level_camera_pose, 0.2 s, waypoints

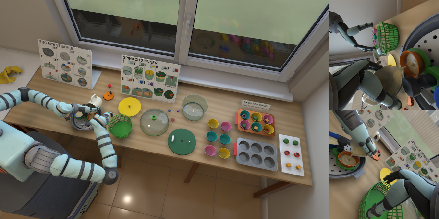R -324 1223 629, 0 100 -1, 19 1 98, 78, tips 13 -6 104, 18 84 106, 3 85 105. L -447 1235 745, 22 68 70, -97 7 23, 79, tips 13 7 104, 19 -87 105, 4 -82 106. Base. Camera 1354, 3 86 51, 100 -3 0
R419806407500600499519501598078t500500500i500500500m500500500 L388809436522568570403507523079t500500500i500500500m500500500 B500500500

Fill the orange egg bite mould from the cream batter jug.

R419805407500600499519501598078t500501500i500501500 L388808436522569569403507523064t499462500i499532503m499521498 B500501500
